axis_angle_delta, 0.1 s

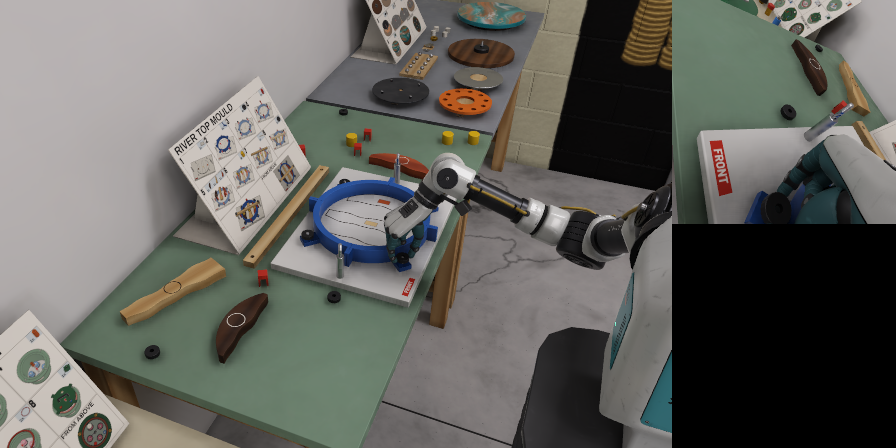R 480 -382 53, 0 0 -100, 70 71 0, 15, tips 15 26 125, 15 67 126, 7 45 65, -10 43 57, -22 42 52. Base. Camera 203 648 970, 31 -72 -61, -92 -39 -1

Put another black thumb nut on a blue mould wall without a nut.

position: 0.0 0.0 -0.1; rotation: -0.17 0.54 0.82 0.1; gripper: 1.7; thumb: -1.1 0.0 0.0; index: 1.1 0.0 0.0; middle: 0.0 0.0 0.1; ring: 0.0 -0.1 0.2; little: 0.1 -0.1 0.2
base: 0.0 0.0 0.0
